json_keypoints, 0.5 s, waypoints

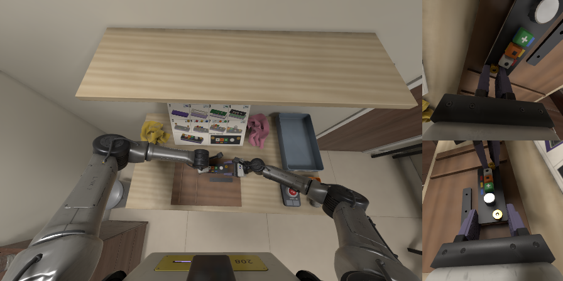R 355 -90 33, 3 86 -50, 100 -4 0, 52. L 366 45 48, 0 0 -100, -98 -22 0, 15. Base. Head 0 69. Camera 216 0 832, 36 0 -93, 0 -100 0
{"right": {"points": [351.6, -193.2, 93.3, 319.6, -88.2, 33.0, 391.3, -90.8, 32.9]}, "left": {"points": [366.2, 45.1, 167.9, 349.6, 41.4, 47.9, 383.3, 49.0, 48.0]}, "base": [0.0, 0.0, 0.000], "head": [-0.001, 1.200]}

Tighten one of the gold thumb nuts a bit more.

{"right": {"points": [351.5, -193.1, 93.2, 324.4, -88.2, 33.0, 386.2, -90.5, 33.0]}, "left": {"points": [370.5, 45.4, 167.9, 360.9, 47.0, 47.9, 380.6, 43.7, 48.0]}, "base": [0.0, 0.1, 0.000], "head": [-0.003, 1.200]}
